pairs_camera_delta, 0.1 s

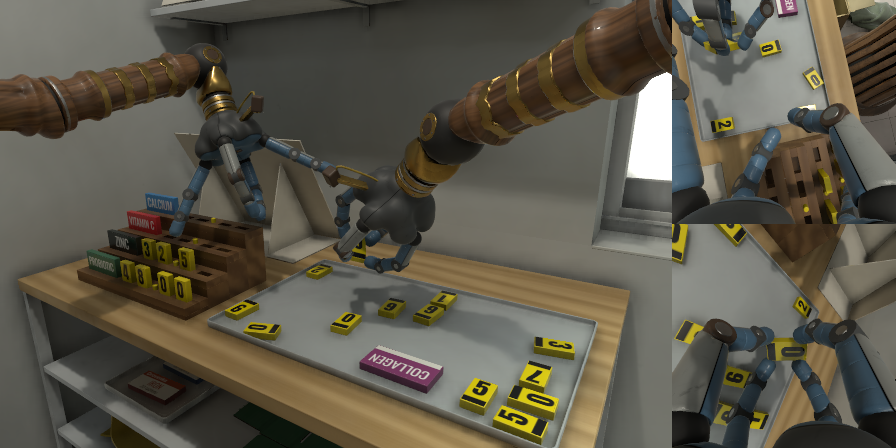R 39 37 806, -38 54 75, 68 -39 62, 41, tips 0 -30 178, 30 -1 178, -2 30 177, -31 1 178. L -140 -26 829, 35 92 -14, -9 -11 -99, 20, tips 0 20 180, 146 0 158, 0 -19 179, -146 0 157. Base. Camera 377, -2 -96 -28

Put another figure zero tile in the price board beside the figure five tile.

R: position x=-25 y=-4 z=-14 rotation rx=+11.1 ry=-8.4 rz=-7.8 grip=-15 thumb thumb_x=+0 thumb_y=+4 thumb_z=-1 index index_x=-6 index_y=+6 index_z=-3 middle middle_x=+6 middle_y=-5 middle_z=-2 ring ring_x=+8 ring_y=-7 ring_z=-4 | L: position x=+42 y=-2 z=-8 rotation rx=-11.6 ry=-12.9 rz=+3.9 grip=-1 thumb thumb_x=+0 thumb_y=+0 thumb_z=+0 index index_x=+0 index_y=+0 index_z=+0 middle middle_x=+0 middle_y=+0 middle_z=+0 ring ring_x=+1 ring_y=+0 ring_z=+0 | base forward=+0 left=+0 turn_left=+0.0
